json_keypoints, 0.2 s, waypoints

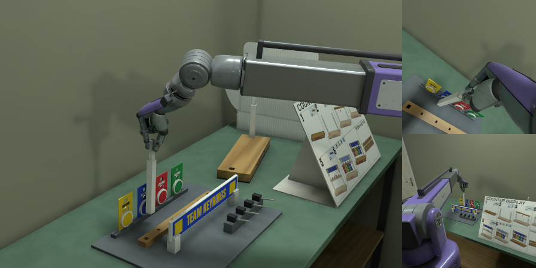R 794 323 213, 0 0 -100, 100 -2 0, 0, tips 15 40 121, 16 61 122, 7 33 76, -8 29 69, -17 31 61. Base. Camera 79 1247 697, 50 -79 -36, -84 -54 2
{"arm": {"points": [794.5, 322.8, 332.6, 784.3, 322.7, 212.6, 804.3, 322.3, 212.6], "thumb": [15.3, 40.3, 121.2], "index": [15.8, 61.5, 122.1], "middle": [6.8, 33.5, 76.3], "ring": [-7.9, 29.2, 68.6], "little": [-16.7, 31.0, 60.8]}, "base": [0.0, 0.0, 0.000]}

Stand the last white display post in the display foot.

{"arm": {"points": [793.0, 306.2, 377.2, 782.7, 305.8, 257.2, 802.7, 305.7, 257.1], "thumb": [15.5, 46.8, 119.1], "index": [16.1, 56.6, 121.2], "middle": [6.8, 32.9, 76.2], "ring": [-8.1, 29.3, 66.4], "little": [-16.5, 31.3, 62.5]}, "base": [0.1, 0.0, 0.000]}
